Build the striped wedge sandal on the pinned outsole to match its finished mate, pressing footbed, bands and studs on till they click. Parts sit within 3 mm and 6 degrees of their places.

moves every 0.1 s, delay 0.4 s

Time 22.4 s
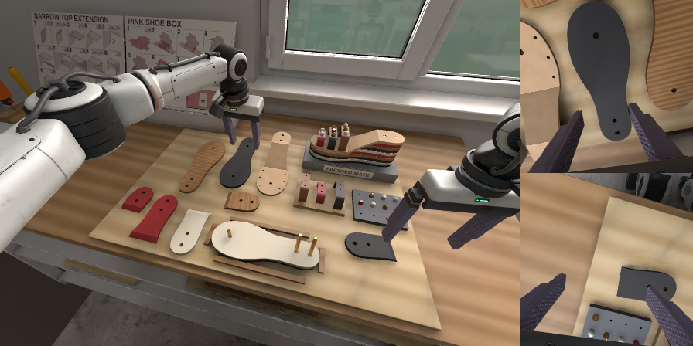C544 R582602303500600500401500512119e629532244 L489604389507597523404501527068e443537311

L500507500
L500514500
L499519500
L499519500
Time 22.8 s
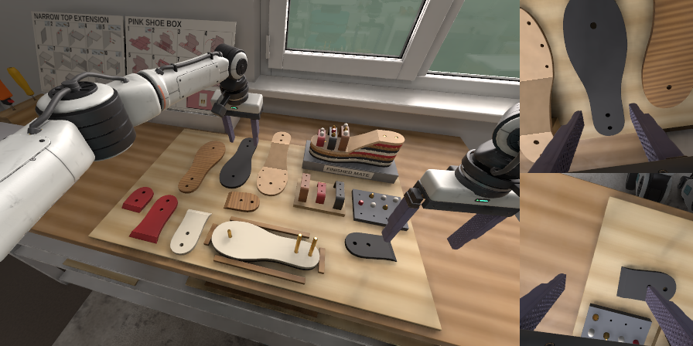C544 R582602303500600500401500512119e629532244 L488604391506597524403500524068e445537311

L500518500
L500515500
L500508500
hold
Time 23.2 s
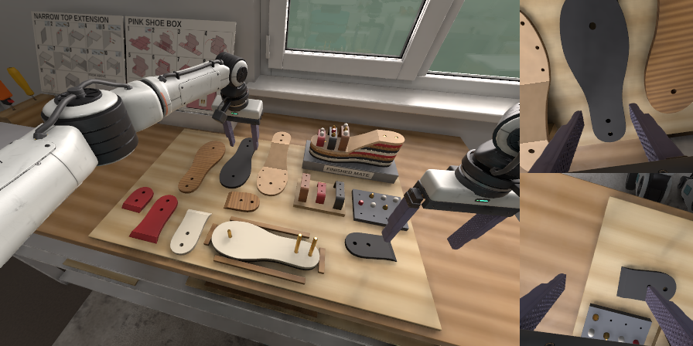C544 R582602303500600500401500512119e629532244 L488609391506597524403500524068e445540310

L500500500
L500500500500500500460
L500500500500500500460
L500500500500500500460
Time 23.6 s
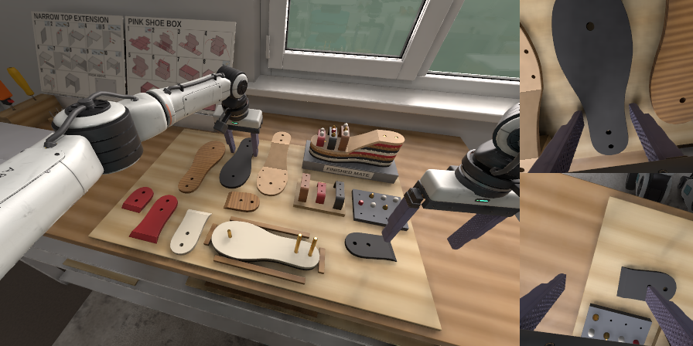C544 R582602303500600500401500512119e629532244 L488615391506597524403500524068e446543310

hold
L500500500500500500490
L500500500500500500490
L500499500500500500490
L500494500
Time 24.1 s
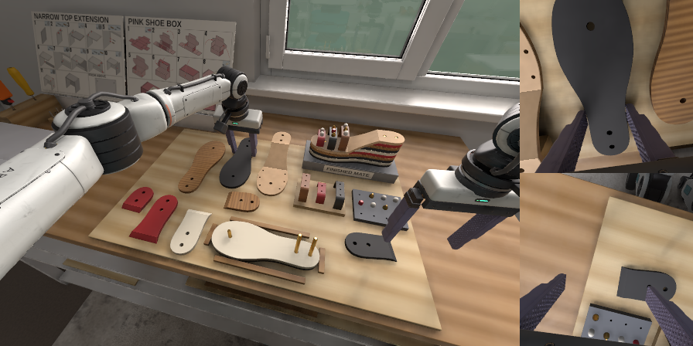C544 R582602303500600500401500512119e629532244 L488615391506597524403500524057e446543310

L500487498499501500500
L502479491499505500500
L506474482499509501500e478484501
L507475473498513501500e475483501
L509481467497517502500e476487500
L510486465497519502500e479491498
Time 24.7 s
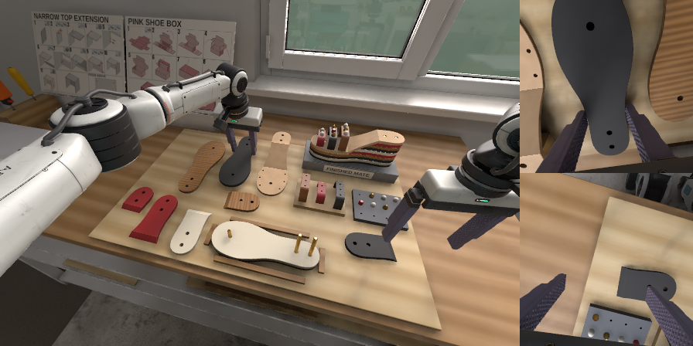C545 R582602303500600500401500512119e629532244 L488614391506597524403500524057e445542310

Re500500500 L510488464497519501500e482493498
L510490464497518501500e483495497
L510492464498518501500e486497498
Re500504501 L511492465498518501500e488496497
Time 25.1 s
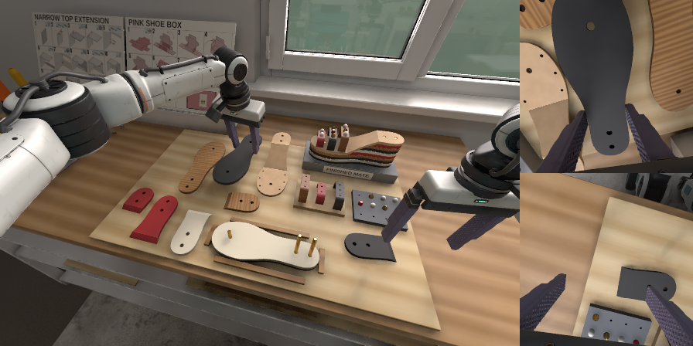C544 R582603303500600500401500512119e629532244 L490604382508597522408499539057e435536310

L510494464498519500500e490495498
L510494464498519500500e491497498
L510493465498518500500
L510494464498518500500
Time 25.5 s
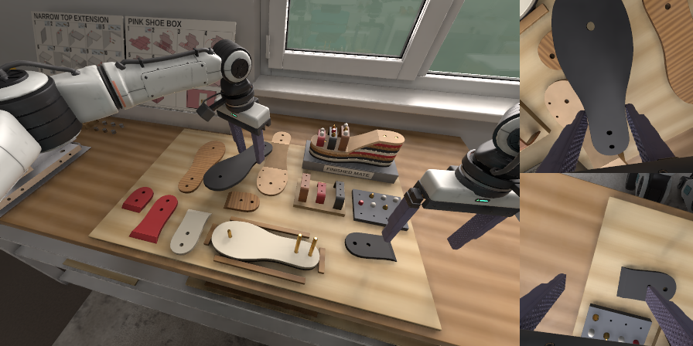C545 R582602303500600500401500512119e629532244 L495598365511598516425498566057e427533309

L510496464499519500500
L510495465499519499500
L510495465499518498500
L510496465499518498500
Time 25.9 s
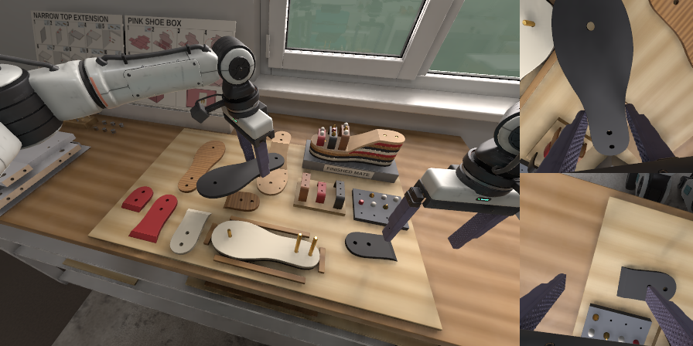C545 R582602303500600500401500512119e629533244 L499595351514598511443499582057e423531308

L511496464499518499500e500498500
L511495464499518499500e500496500
L510496465500518498500
L510497465500519497500
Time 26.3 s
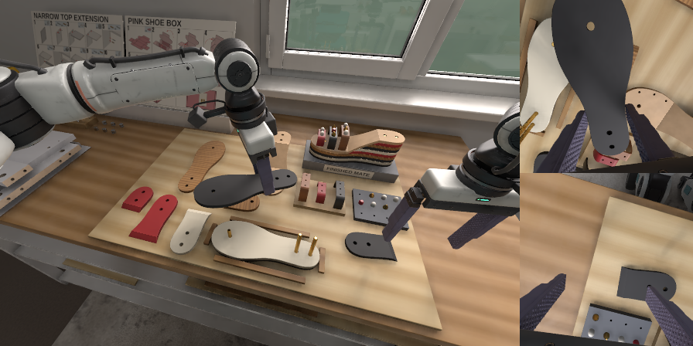C544 R582602303500600500401500512119e629533244 L504593334518598505471501596057e420531308

L510498465500518497500
L509500470500515498500
L507502476500512498500
L504503486500507499500
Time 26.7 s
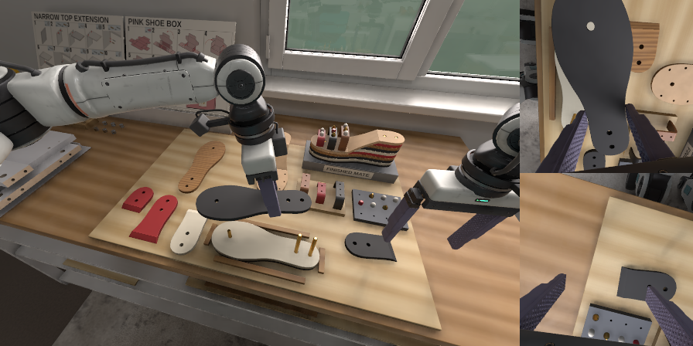C544 R582602303500600500401500512119e629533244 L509591318521598500499501600057e420531308

hold
hold
L499500501499500500500
hold
